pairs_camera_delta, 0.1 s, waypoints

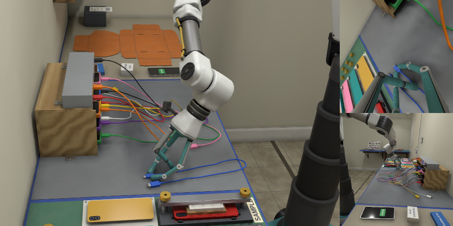R -52 164 1173, -58 79 22, 73 38 56, 39, tips 0 53 154, 11 4 199, -11 5 199. Base. Camera 1596, 5 -86 -50

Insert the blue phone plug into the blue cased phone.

position x=-2 y=+4 z=+3 rotation rx=+0.2 ry=-0.4 rz=-0.4 grip=-17 thumb thumb_x=+0 thumb_y=+0 thumb_z=+0 index index_x=-16 index_y=-5 index_z=-7 middle middle_x=+16 middle_y=-3 middle_z=-7 | base forward=+1 left=+0 turn_left=+0.0
